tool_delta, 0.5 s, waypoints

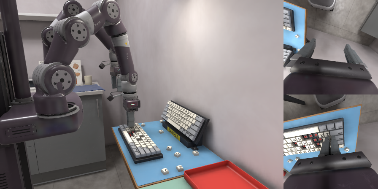R -58 322 793, 0 100 0, -32 0 95, 8. L -149 192 1033, 0 100 0, -44 0 90, 94. Base. Camera 369, 0 22 98, 100 2 0

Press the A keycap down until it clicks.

R500500513500500500499 L500500500500500500500 B500500500
